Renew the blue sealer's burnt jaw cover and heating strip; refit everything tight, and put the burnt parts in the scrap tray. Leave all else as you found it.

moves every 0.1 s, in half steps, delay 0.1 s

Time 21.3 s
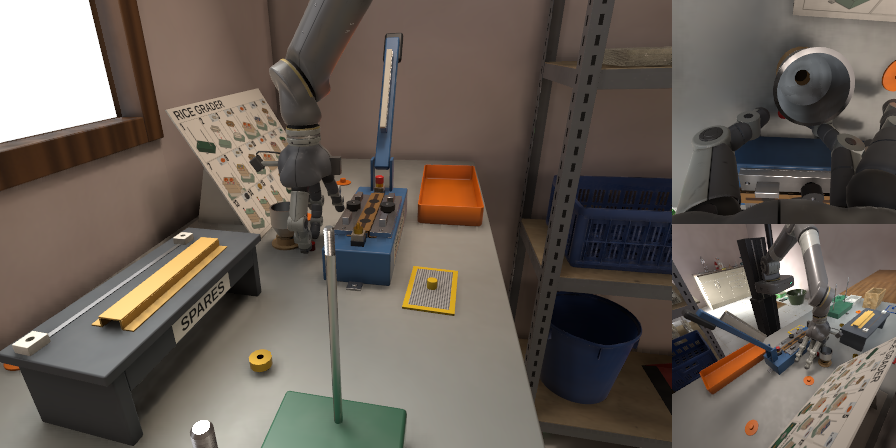C523 R484577429500600500523500597038t500468676i530624657m500530678r470624657e537447371

R502414500502516502500
R504402503501524504500
R506398503501530504500
R509398507502534502500
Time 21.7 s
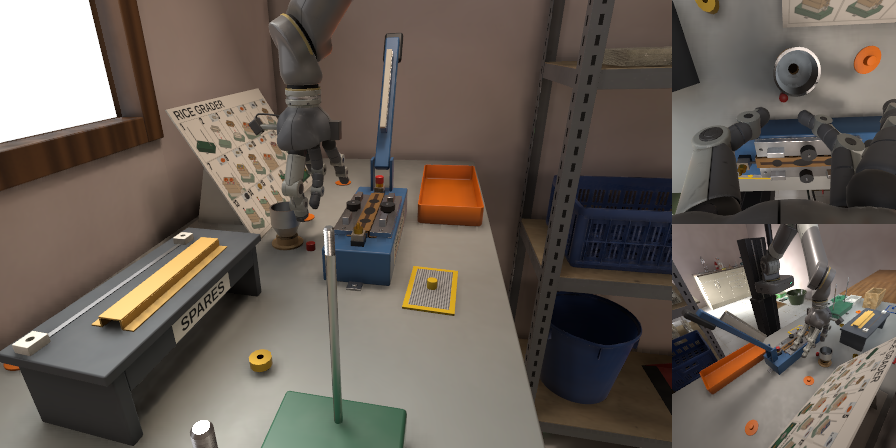C523 R484558430497600501537500593038t500468676i530624657m500530678r470625657e543435365

R511398510502534502500
R514398512501532504500
R520400517501532504500
R527404524504534503500
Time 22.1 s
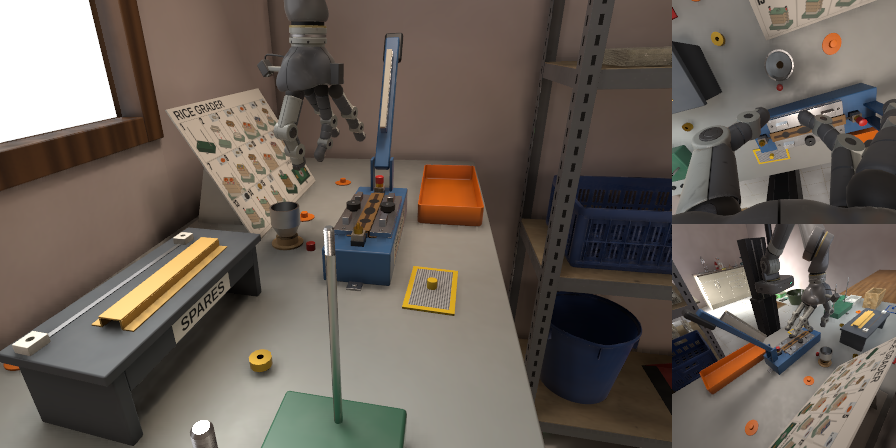C523 R487535432494600504560500580038t500468676i530624657m500530678r470625657e550425359

R532410529504534503500
R545422539504532503500
R557438551504532503500
R568468561504532503500
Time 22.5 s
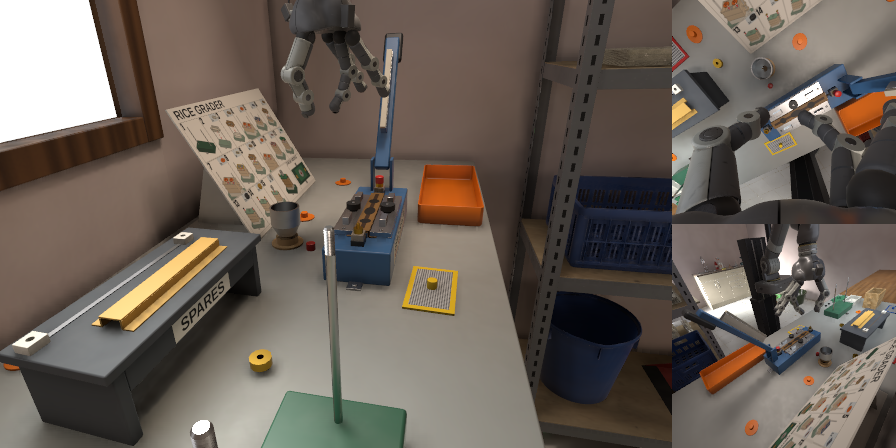C523 R494518438493599508577500564038t500468676i530624657m500530678r470625657e555420357

R573496566504532501500
R569526563504534501500
R562550558504534501500
R552572546506532501500
